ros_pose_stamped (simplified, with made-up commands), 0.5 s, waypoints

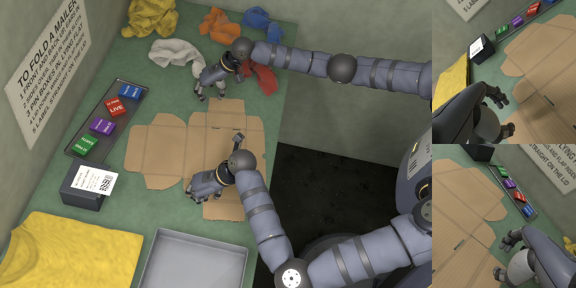R 735 -183 58, -10 -5 -99, 90 43 -12, 35, tips 15 22 124, 24 72 125, 6 72 125, -10 40 67, -21 39 60. L 603 175 57, -12 -3 -99, -96 -26 12, 35, tips 15 -22 124, 24 -72 125, 6 -72 125, -10 -40 67, -21 -39 59. Base. Camera 397 848 1246, 17 -58 -80, -92 -38 7
right_pose: {position: {x: 0.7348, y: -0.1826, z: 0.0578}, orientation: {x: -0.533, y: -0.844, z: 0.050, w: 0.031}}
right_gripper: {position: 0.0354}
right_thumb: {thumb_x: 0.0151, thumb_y: 0.0216, thumb_z: 0.1242}
right_index: {index_x: 0.0238, index_y: 0.0718, index_z: 0.1251}
right_middle: {middle_x: 0.0065, middle_y: 0.0722, middle_z: 0.1251}
right_ring: {ring_x: -0.0099, ring_y: 0.0402, ring_z: 0.0665}
right_little: {little_x: -0.0215, little_y: 0.0392, little_z: 0.0601}
left_pose: {position: {x: 0.6025, y: 0.1753, z: 0.0573}, orientation: {x: 0.793, y: -0.606, z: -0.037, w: 0.050}}
left_gripper: {position: 0.0353}
left_thumb: {thumb_x: 0.0151, thumb_y: -0.0216, thumb_z: 0.1242}
left_index: {index_x: 0.0239, index_y: -0.0718, index_z: 0.1251}
left_middle: {middle_x: 0.0062, middle_y: -0.0721, middle_z: 0.1251}
left_ring: {ring_x: -0.0098, ring_y: -0.0403, ring_z: 0.0666}
left_little: {little_x: -0.0212, little_y: -0.0389, little_z: 0.0593}
base: {forward: 0.0000, left: 0.0000, turn_left: 0.000}

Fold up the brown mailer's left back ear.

right_pose: {position: {x: 0.7348, y: -0.1826, z: 0.0298}, orientation: {x: -0.533, y: -0.844, z: 0.051, w: 0.034}}
right_gripper: {position: 0.0358}
right_thumb: {thumb_x: 0.0152, thumb_y: 0.0211, thumb_z: 0.1241}
right_index: {index_x: 0.0238, index_y: 0.0720, index_z: 0.1250}
right_middle: {middle_x: 0.0066, middle_y: 0.0717, middle_z: 0.1249}
right_ring: {ring_x: -0.0102, ring_y: 0.0407, ring_z: 0.0664}
right_little: {little_x: -0.0208, little_y: 0.0389, little_z: 0.0602}
left_pose: {position: {x: 0.6025, y: 0.1753, z: 0.0293}, orientation: {x: 0.794, y: -0.605, z: -0.034, w: 0.048}}
left_gripper: {position: 0.0357}
left_thumb: {thumb_x: 0.0152, thumb_y: -0.0211, thumb_z: 0.1241}
left_index: {index_x: 0.0238, index_y: -0.0720, index_z: 0.1250}
left_middle: {middle_x: 0.0058, middle_y: -0.0715, middle_z: 0.1249}
left_ring: {ring_x: -0.0097, ring_y: -0.0396, ring_z: 0.0663}
left_little: {little_x: -0.0207, little_y: -0.0389, little_z: 0.0601}
base: {forward: 0.0000, left: 0.0000, turn_left: -0.001}
